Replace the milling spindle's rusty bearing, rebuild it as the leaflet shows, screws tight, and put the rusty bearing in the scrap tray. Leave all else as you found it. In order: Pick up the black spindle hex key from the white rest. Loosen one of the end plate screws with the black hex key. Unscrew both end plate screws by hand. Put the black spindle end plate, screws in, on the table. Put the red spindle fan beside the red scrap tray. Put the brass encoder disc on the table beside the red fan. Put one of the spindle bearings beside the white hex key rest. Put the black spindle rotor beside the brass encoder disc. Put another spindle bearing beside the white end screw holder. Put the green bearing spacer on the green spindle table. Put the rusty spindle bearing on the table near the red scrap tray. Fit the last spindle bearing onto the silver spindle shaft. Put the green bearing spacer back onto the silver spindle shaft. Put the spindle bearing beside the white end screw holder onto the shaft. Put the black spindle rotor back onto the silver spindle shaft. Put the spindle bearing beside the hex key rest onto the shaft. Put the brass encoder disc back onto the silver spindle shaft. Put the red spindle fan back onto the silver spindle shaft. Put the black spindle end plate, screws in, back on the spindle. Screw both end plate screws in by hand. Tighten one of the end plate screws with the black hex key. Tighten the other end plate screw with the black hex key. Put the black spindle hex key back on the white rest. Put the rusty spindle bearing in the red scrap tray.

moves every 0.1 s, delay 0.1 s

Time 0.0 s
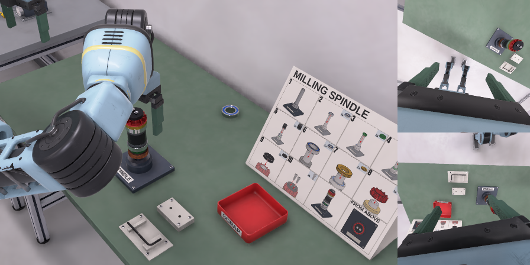C540 R468672464500600500419500559110e458625388 L398656530500600500581500442110e326618552

hold
B500498498
B501493492
B501486484
B502479477
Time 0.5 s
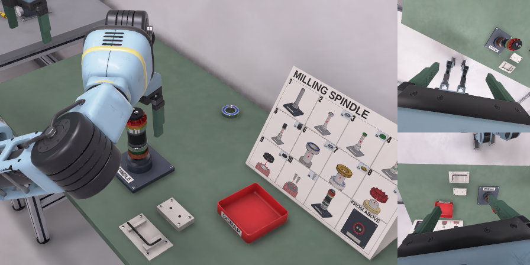C540 R469671462500600500420500560110e458625386 L400656528500600500580500441110e328618551

B502474471
B502470466
B502467463
B503466463
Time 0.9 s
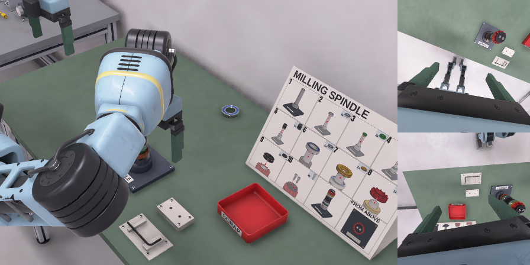C540 R481672442500600500426500567110e462625370 L418656515500600500575500433110e347618545

B503467464
B502470466
B502474470
B502479476
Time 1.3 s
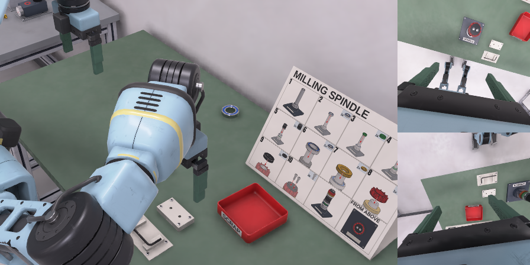C540 R492672419500600501434499575110e465625348 L438656497499600500567500426110e370618535

B501485483
B500492491
hold
hold
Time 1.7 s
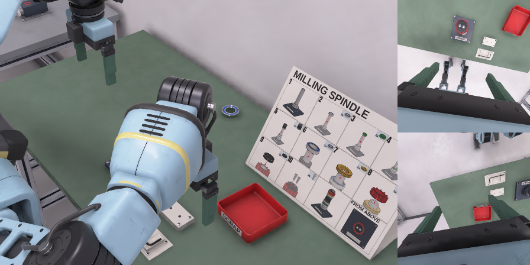C540 R496672408500600501437499578110e466625338 L445656490499600500564501423110e381618529

hold
hold
hold
hold
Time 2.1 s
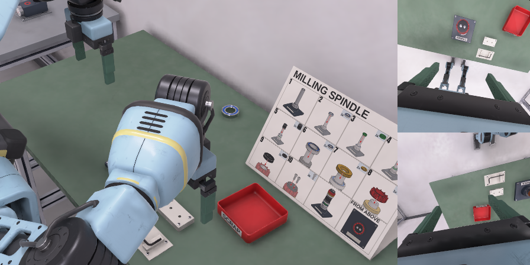C540 R495672409500600500437500577110e466625338 L444656490499600500564500423110e381618530

hold
hold
hold
hold
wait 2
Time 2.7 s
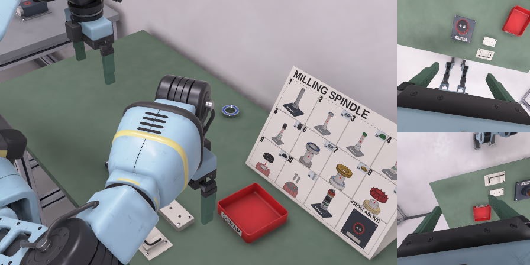C540 R495672409500600500437500577110e466625338 L444656490500600500564500423110e381618530

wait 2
R501500500500500499500
R502500500500500498500
R504500499500501496500
R506499499500501495500
R508499499500501493500
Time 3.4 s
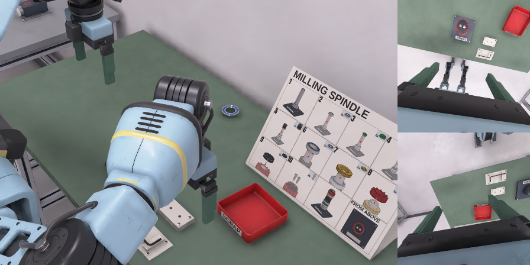C540 R496672409503600500437502578110e466625337 L444656490500600500564500423110e381618529

R510498499500501491500
R511497499500501490500
R513496499500501489500
R515495500500501487500
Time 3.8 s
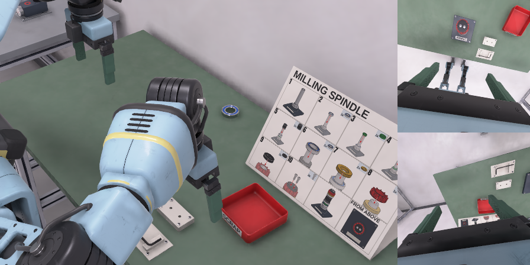C540 R500671409516599500439509579110e465625336 L444656490500600500564500423110e381618530

R516493500500500485500
R517490501501500483500
R518487502502500482500
R518484502502500481500
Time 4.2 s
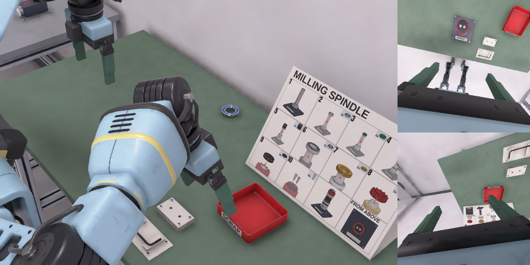C540 R507668409537593501443522579110e463624335 L444656490499600500564500423110e381618530

R517482503503499480500
R517479505504498479500
R516476506505497478500
R515473508506496477500e494503493
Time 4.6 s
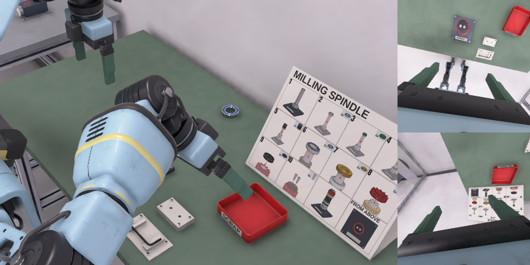C540 R515660410563578506451534580110e461625333 L444656490500600500564500423110e381618530

R512470511507495477500e492501492
R509469514508493477500e492503491
R506470517510489477500e493508489
R504473519510485478500e494513486
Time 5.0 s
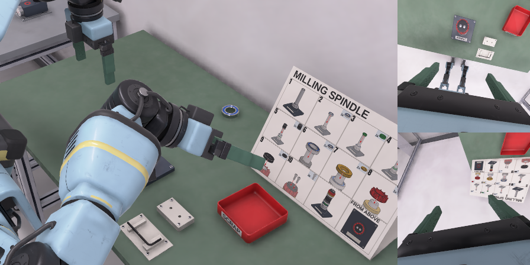C540 R520647415584551518458541581110e458626330 L444656490500600500564500423110e381618529

R502478521510482481500e497519485
R500485522508480484500e500524486
R499491522506479484500e502528487
R497495523503478483500e506531489
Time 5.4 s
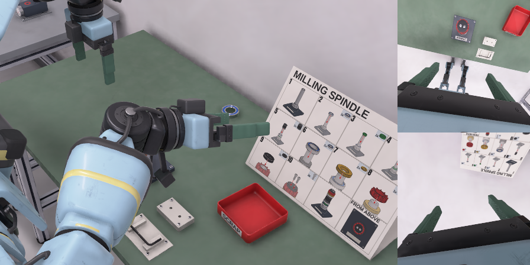C540 R521637424586521546450543575110e457633324 L444656490500600500564500423110e381618530

R494497524501477482500e509533492
R490499526499477480500e512535496
R484503528496477477500e514535500
R478506530495477474500e516534505
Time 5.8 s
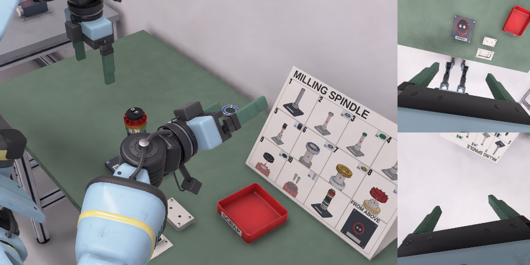C540 R519636434569499573441557557110e460647320 L444656490500600500564500423110e381618530

R471510533494477472500e518533508
R465516535493477471500e520531512
R459521535492477470500
R454526534492476470500
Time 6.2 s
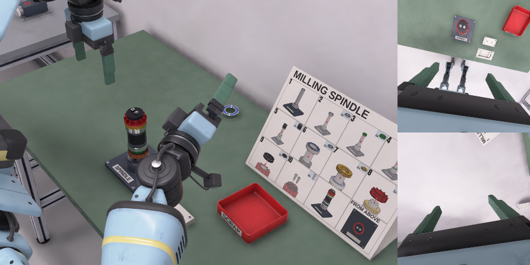C540 R506641448536485592455584532110e468661323 L444656490500600500564500423110e381618530

R449532533491475469500
R447537530491475468500
R445542527491474467500e520514524
R446549521490474468500e519510526
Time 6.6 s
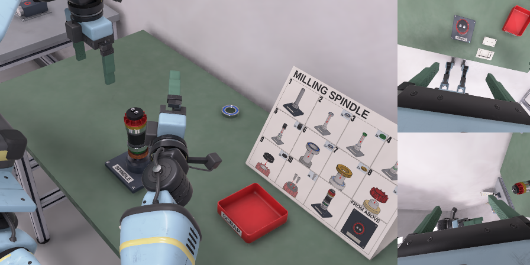C540 R485654462494490599492599510110e476671332 L444656490500600500564500423110e381618529

R448551515490474468500e518506527
R453555509490474468500e517505528
R459556504490474468500e516502529
R465558499490474469500e515501528
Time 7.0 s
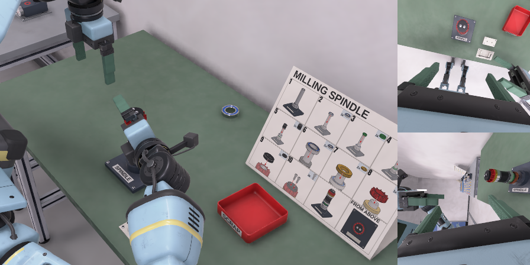C540 R462676469457516589539592502110e484675344 L444656490500600500564500423110e381618529

R473556495490475470500e513499527
R481555490490476470500e511496527
R489552487489476471500e511493527
R496550485489477472500e510492527
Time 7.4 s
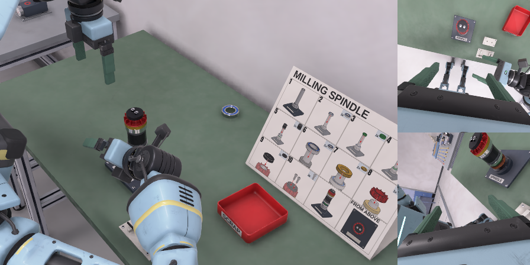C540 R449701467443551564574566513110e490674355 L444656490500600500564500423110e381618529

R503545484490479473500e508490524
R509539484490480475500e507489522
R514533484489482476500e506489522
R517528484490483478500e505488519
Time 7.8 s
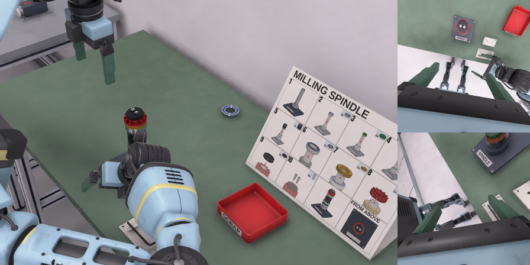C540 R450721461454581536588536532110e493671365 L444656490499600500564500423110e381618529

R519523485491485480500e503489518
R520519487491487481500e503491516
R521514489492488483500e502491515
R519511489492490486500e501492514
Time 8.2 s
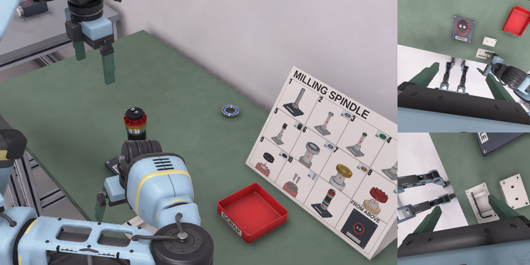C540 R458732454476596516586514549110e495666373 L444656490500600500564500423110e381618529

R518507491493492487500e501492511
R515506493494493489500e501494510
R512504495496494492500e500495508
R509502496497496494500
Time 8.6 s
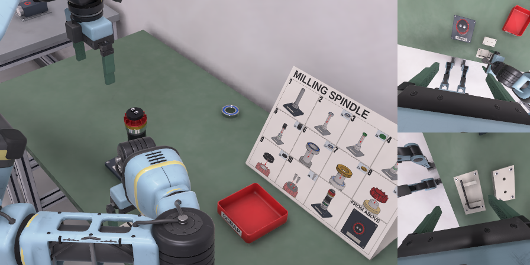C540 R466736451494600503580503560110e495663378 L444656490499600500564500423110e381618530

R506501497498498496500
R503501499499499498500
R501500500
hold
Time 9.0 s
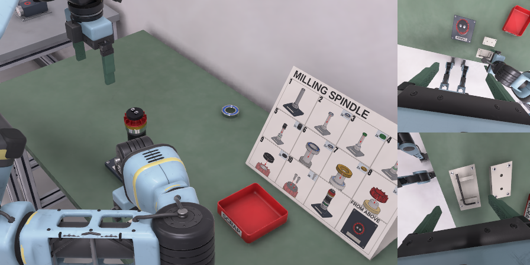C540 R469737449500600500577500563110e495662379 L444656490499600500564500423110e381618530

hold
hold
R498504502500500500460 L510510513500498500460
R495508504500500500460 L521521527500495500460
R495511505500500500460 L525526533500494500460
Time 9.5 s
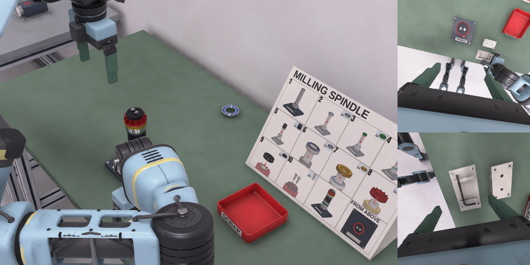C540 R468738450500600500577500563102e495662379 L447659494499600500565500424096e381619530

R495510505500500500460 L525525533500494499460
R495510504500500500460 L524525531500495499460
R495510504500500500462 L524524531500495500468e509515500
R495510505 L525525532501494500500
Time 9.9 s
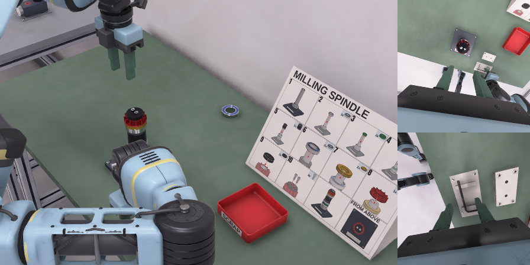C540 R466742452500600500577500563044e496665383 L458670508500600499572500430038e386628533

R496510505 L523523529501494500500
R497513504 L514514518
R497516502e500505507
R498512500 L500500500
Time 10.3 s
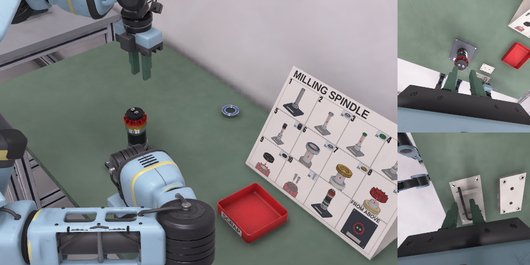C540 R464748454500600500577500563028e496668387 L465678518499600500576500435028e391634532

R500505500
hold
hold
R500500500500500500472
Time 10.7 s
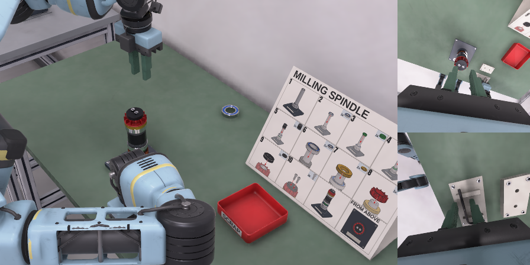C540 R464750454500600500577500563028e496669388 L465678518500600500576500435028e391634532

hold
R500501500
hold
hold
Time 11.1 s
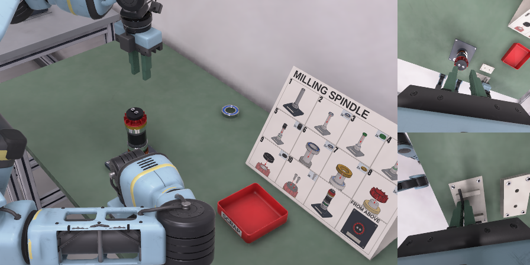C540 R464750454500600500577500563005e496669388 L465678518500600500576500435028e390634532

hold
R500488501500500501500
R500475502500501502500
R500473506500505507500
R500479510500508512500
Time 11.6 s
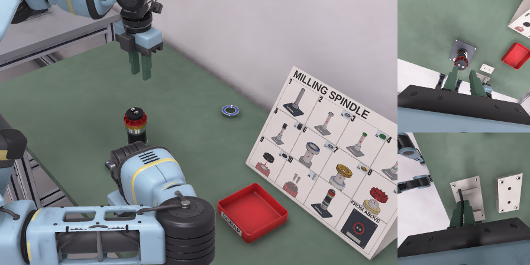C540 R464743455498600501578502562005e496666387 L465678518500600500576500435028e390634532

R501482513500509515500
R501483514500509515500
R501483515500510516500
R501483515500510516500
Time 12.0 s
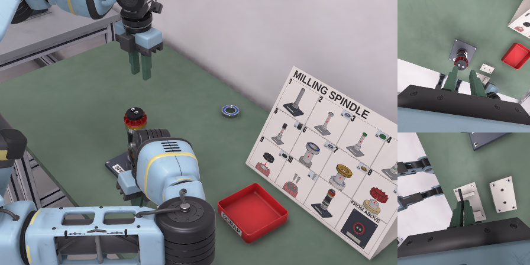C540 R464735460476597502584520551005e496665385 L465678518500600500576500435028e390634532

R501483515501510516500
R501483515501510516500
R502482515500510515500
R502482515500510515500
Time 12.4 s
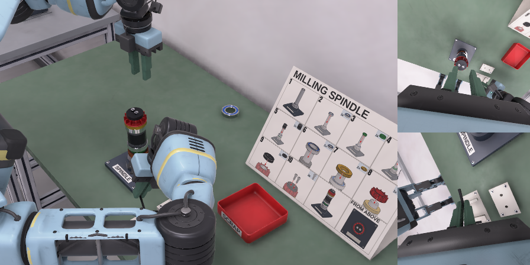C540 R465727467454588508583540538005e496667386 L465678518500600500576500435028e390634532

R502482516501510516500e500503503
R502482516501511516500
R502482515500511516500
R502482515500510516500
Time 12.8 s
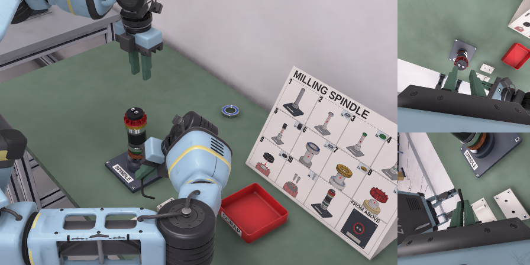C540 R466719473436575517577559525005e496669387 L465678518500600500576500435028e390634532

R503481516501510516500
R503481516501510515500
R503481516500510515500
R503481516500510516500
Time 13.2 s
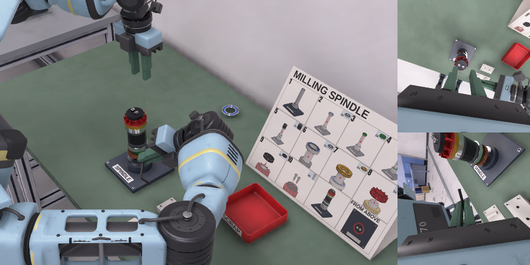C540 R467711480424558528563576515005e496672389 L465678518500600500576500435028e390634532

R504481516500510516500
R504480516501510516500
R504481516501510516500
R504481516501511516500
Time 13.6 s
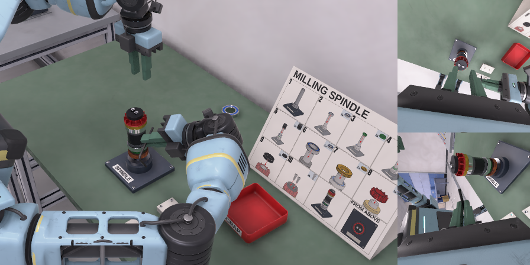C540 R469703487417539540545589507005e495676390 L465678518500600500576500435028e390634532

R505481516500511516500
R506480516500510516500
R505480516501510516500
R505481516501510516500e499505499
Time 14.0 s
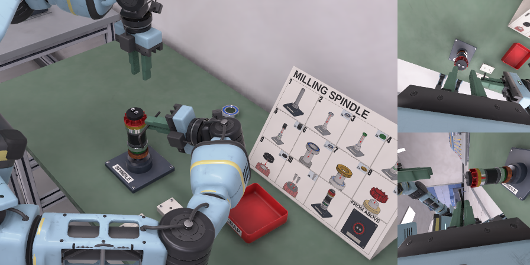C540 R471694494417519553523597501005e495679391 L465678518500600500576500435028e390634532

R506481515500510516500
R506482515500510515500
R504488510500506509500
R502494505
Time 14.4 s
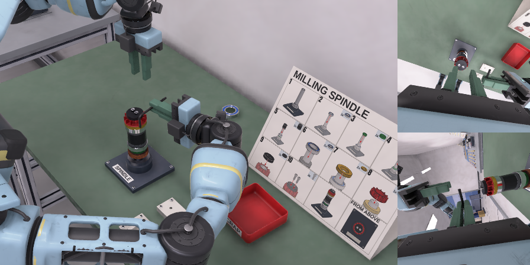C540 R473687501423501564501600500005e494682391 L465678518500600500576500435028e390634532

R501497502
hold
hold
hold
R500499518
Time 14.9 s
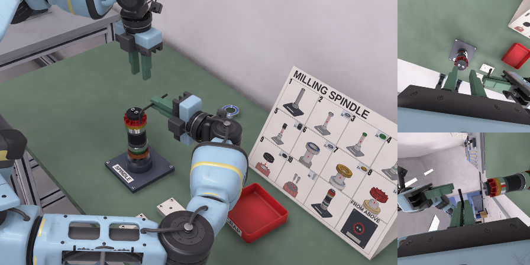C540 R474685501424500565500600500005e494682392 L465678518500600500576500435028e390634532

R499497535
R498497543
R499497542500501500500 L500501501
R499496541 L500506500
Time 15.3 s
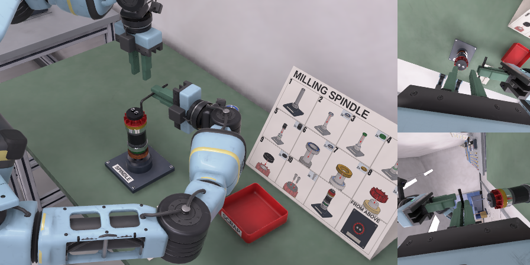C540 R473685513423500564500600500005e492682404 L465678518500600500576500435028e390634532

R499496538 L500513500
R498498525 L500518501
R498500510 L500519501
L500513500
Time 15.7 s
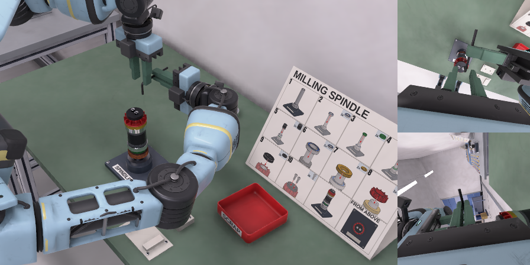C540 R472683528424500564500600500005e487680421 L465683519500600500576500435028e390636533

L500506499
R500500500 L500502500
hold
hold
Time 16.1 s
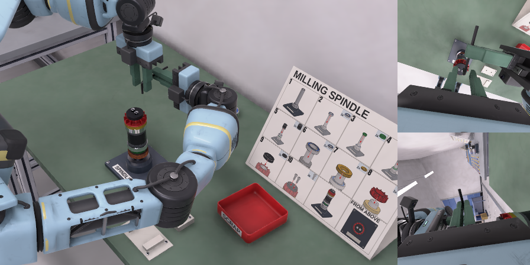C540 R472683529424500565500600500005e487680421 L465687518500600500576500435028e390638534

L500500500500500500472
hold
hold
hold
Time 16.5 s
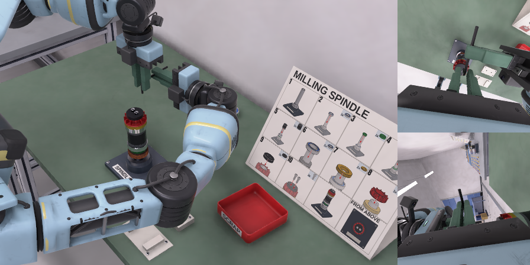C540 R472683529424500565500600500005e487680421 L465687519500600500576500435008e390638534

hold
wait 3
R500500500500500500517
hold
hold
